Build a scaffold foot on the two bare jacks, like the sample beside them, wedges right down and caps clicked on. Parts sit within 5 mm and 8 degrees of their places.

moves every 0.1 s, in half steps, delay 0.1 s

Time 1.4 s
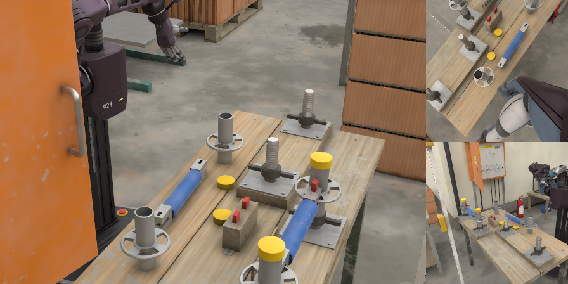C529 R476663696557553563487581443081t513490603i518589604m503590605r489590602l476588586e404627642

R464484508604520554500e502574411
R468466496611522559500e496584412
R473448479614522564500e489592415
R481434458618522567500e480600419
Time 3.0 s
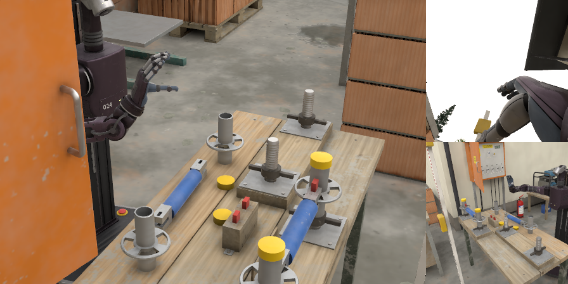C529 R471652602595479522482403485081t513490603i518589604m503590605r489590602l476588586e372694602

R442616351597510526500
R435616370592512521500
R429610391583512515500
R428602407575514512500
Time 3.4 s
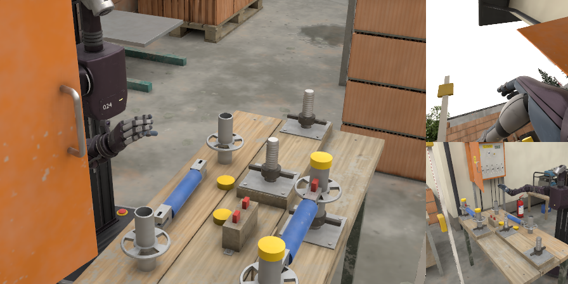C529 R460676572599488505495430429081t513490603i518589604m503590605r489590602l476588586e358697605

R429592424566514508500
R432580441558512507500
R439568454550512503500
R448556464542512502500
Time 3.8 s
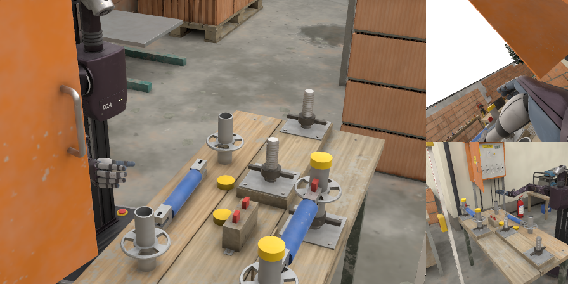C529 R446694557600494493492467406081t513490603i518589604m503590605r489590602l476588586e347696609

R458544474533510500500
R467532482524508500500
R477520490516504501500
R489510496510502502500
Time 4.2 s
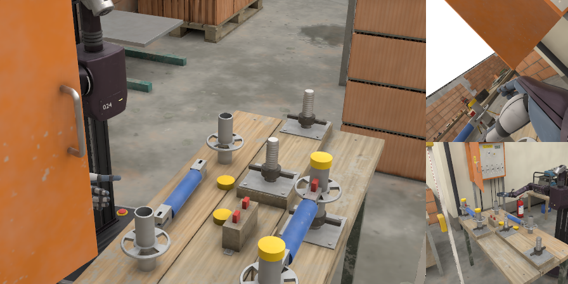C529 R438702551599497486486488402081t513490603i518589604m503590605r489590602l476588586e343694612

R496504499
hold
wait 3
R501496504
hold
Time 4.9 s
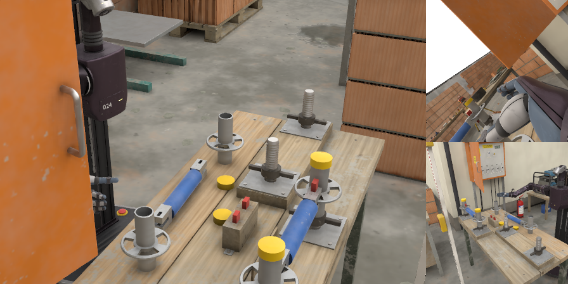C529 R437703551599498485485491402081t513490603i518589604m503590605r489590602l476588586e342694612

R502496502
hold
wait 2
R502512502t500505501i500495501m500495500r500495500l500497502
R504528503
